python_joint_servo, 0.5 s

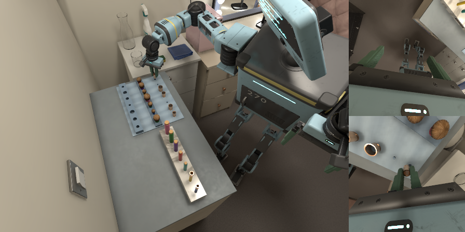R joints 101 117 -90 111 91 -78 -26, 230 -622 58, 0 0 -100, 34 -94 0, 17. L joints 147 43 -83 114 125 -106 78, 362 180 342, 0 0 -100, 0 -100 0, 110. Torso joints 430. Base. Camera 758 58 818, -41 -40 -82, -69 73 -1
right.servo_j([1.771, 2.044, -1.567, 1.945, 1.595, -1.356, -0.446])
right.gripper.move(0.017)
left.servo_j([2.565, 0.755, -1.443, 1.990, 2.188, -1.848, 1.353])
left.gripper.move(0.110)
torso.move(0.430)
base.move(0.000, 0.000, 0.000)

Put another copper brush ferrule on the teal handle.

right.servo_j([1.814, 1.888, -1.377, 2.143, 1.633, -1.566, -0.086])
right.gripper.move(0.000)
left.servo_j([2.564, 0.755, -1.444, 1.991, 2.187, -1.847, 1.353])
